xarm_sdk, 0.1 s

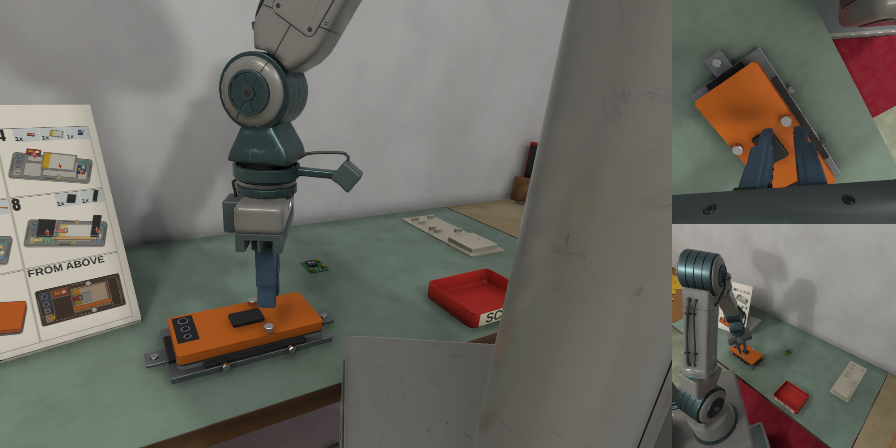R 235 311 80, 0 -1 -100, -100 -2 0, 16. Base. Camera -196 232 325, 94 1 -34, 3 -100 5
arm.set_servo_cartesian([235.1, 310.7, 80.1, -179.8, -0.6, -88.7])
arm.set_gripper_position(127)
base.move(0.0, 0.0, 0.0)

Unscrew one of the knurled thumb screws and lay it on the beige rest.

arm.set_servo_cartesian([233.3, 310.1, 53.2, -179.9, -0.7, -88.7])
